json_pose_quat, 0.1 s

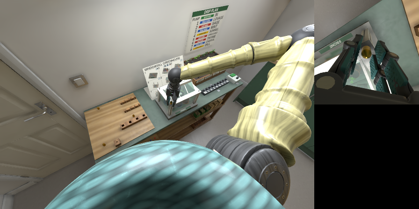R 512 -326 1053, 0 0 -100, 66 75 0, 26. Base. Head -25 53. Camera 117 -32 1666, 54 -25 -80, -42 -91 0
{"arm": {"position": [0.512, -0.326, 1.053], "rotation": [0.000, -0.354, -0.935, -0.002], "gripper": 0.026}, "base": [0.000, 0.000, 0.000], "head": [-0.436, 0.926]}

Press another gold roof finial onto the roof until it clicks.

{"arm": {"position": [0.513, -0.326, 1.054]}, "head": [-0.433, 0.925]}
